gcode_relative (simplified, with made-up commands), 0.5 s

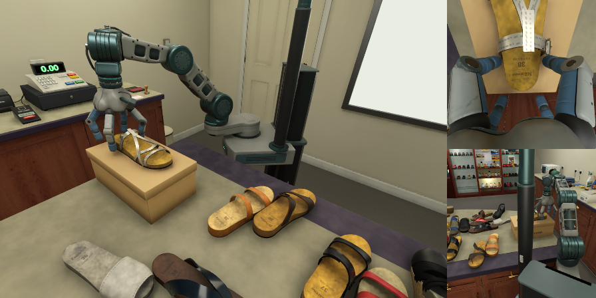R 553 328 143, 6 1 -100, 100 0 6, 105, tips 0 -64 157, 66 0 157, 0 60 158, -60 0 157. Camera 304 998 473, -12 -86 -50, -99 11 4

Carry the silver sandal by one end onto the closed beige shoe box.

G91 G1 X-1.3 Y-4.5 Z51.0 A-0.1 B0.0 C0.0 S104.1
